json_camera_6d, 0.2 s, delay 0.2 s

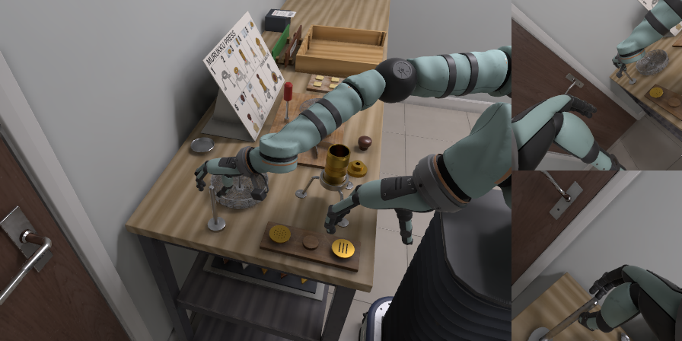R -102 43 804, -31 63 71, -91 -42 -2, 30, tips 13 18 105, 20 60 105, 5 61 106. L 156 82 482, 2 73 68, 96 18 -22, 81, tips 13 10 103, 18 -89 104, 3 -90 105. Base. Camera 709, -2 -73 -68
{"right": {"position": [-0.102, 0.043, 0.804], "rotation": [-0.287, 0.649, -0.705, -0.905, -0.425, -0.023], "gripper": 0.030, "thumb": [0.013, 0.018, 0.105], "index": [0.020, 0.060, 0.105], "middle": [0.005, 0.061, 0.106]}, "left": {"position": [0.156, 0.082, 0.482], "rotation": [0.283, -0.656, 0.700, 0.959, 0.182, -0.218], "gripper": 0.081, "thumb": [0.013, 0.010, 0.103], "index": [0.018, -0.089, 0.104], "middle": [0.003, -0.090, 0.105]}, "base": [0.000, 0.000, 0.000]}

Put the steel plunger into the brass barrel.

{"right": {"position": [-0.102, 0.054, 0.814], "rotation": [-0.286, 0.649, -0.705, -0.905, -0.425, -0.024], "gripper": 0.030, "thumb": [0.013, 0.018, 0.105], "index": [0.020, 0.061, 0.106], "middle": [0.005, 0.061, 0.106]}, "left": {"position": [0.157, 0.082, 0.482], "rotation": [0.283, -0.655, 0.700, 0.959, 0.182, -0.217], "gripper": 0.081, "thumb": [0.013, 0.010, 0.103], "index": [0.018, -0.089, 0.104], "middle": [0.003, -0.090, 0.105]}, "base": [0.000, 0.000, 0.000]}
